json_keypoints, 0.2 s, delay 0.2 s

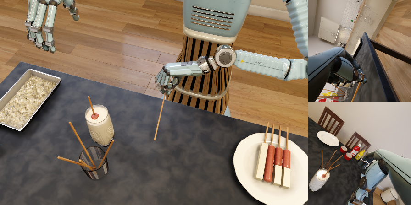R 497 -338 374, 0 0 -100, 100 0 0, 108, tips 16 23 126, 25 155 127, 7 155 127, -11 156 122, -28 156 103. L 358 -96 62, 45 -8 -89, -11 98 -15, 0, tips 18 -75 127, 19 -91 127, 7 -68 79, -10 -63 61, -21 -62 53. Camera 947 61 804, -57 -19 -80, -32 95 0
{"right": {"points": [497.0, -338.1, 494.2, 433.3, -337.7, 374.0, 561.3, -337.8, 374.4], "thumb": [16.1, 22.8, 126.3], "index": [24.9, 155.2, 127.3], "middle": [6.5, 155.1, 127.3], "ring": [-11.4, 155.8, 122.5], "little": [-28.0, 155.9, 103.0]}, "left": {"points": [303.4, -85.8, 169.0, 356.6, -86.1, 61.0, 358.7, -105.8, 63.9], "thumb": [18.1, -75.0, 126.9], "index": [18.8, -91.5, 127.3], "middle": [6.7, -67.8, 78.9], "ring": [-9.6, -63.3, 61.1], "little": [-21.4, -62.1, 53.4]}}

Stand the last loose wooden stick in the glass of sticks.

{"right": {"points": [496.9, -338.4, 494.1, 433.3, -338.0, 373.9, 561.3, -338.1, 374.2]}, "left": {"points": [337.6, -83.3, 229.8, 381.8, -103.8, 119.6, 387.5, -121.5, 127.0], "thumb": [16.5, -79.2, 125.5], "index": [19.0, -87.0, 126.6], "middle": [7.5, -67.8, 75.2], "ring": [-10.1, -63.1, 61.5], "little": [-20.7, -62.0, 53.1]}}
